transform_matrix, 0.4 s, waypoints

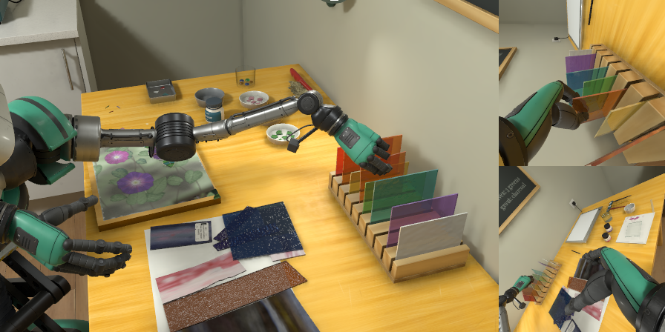R 492 17 275, 33 90 -30, 88 -40 -24, 96, tips 15 -12 123, 21 106 124, 4 106 125, -13 107 122, -28 104 102. L 785 569 140, 55 54 -64, -70 72 0, 0, tips 15 -40 124, 22 -52 125, 6 -51 126, -10 -43 56, -22 -42 51. Camera 1001 -409 816, -41 71 -57, 87 49 -2
right matrix: 0.341 0.882 0.326 0.492 0.186 -0.403 0.896 0.017 0.922 -0.245 -0.301 0.275; gripper: 0.096; thumb: 0.015 -0.012 0.123; index: 0.021 0.106 0.124; middle: 0.004 0.106 0.125; ring: -0.013 0.107 0.122; little: -0.028 0.104 0.102
left matrix: -0.452 -0.699 0.555 0.785 -0.446 0.716 0.537 0.569 -0.772 -0.005 -0.635 0.140; gripper: 0.000; thumb: 0.015 -0.040 0.124; index: 0.022 -0.052 0.125; middle: 0.006 -0.051 0.126; ring: -0.010 -0.043 0.056; little: -0.022 -0.042 0.051

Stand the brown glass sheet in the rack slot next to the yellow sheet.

right matrix: 0.338 0.883 0.327 0.492 0.183 -0.402 0.897 0.017 0.923 -0.243 -0.297 0.276
left matrix: -0.448 -0.701 0.555 0.785 -0.444 0.713 0.542 0.570 -0.776 -0.004 -0.631 0.140; thumb: 0.018 -0.060 0.116; index: 0.022 -0.045 0.123; middle: 0.005 -0.039 0.119; little: -0.021 -0.042 0.051
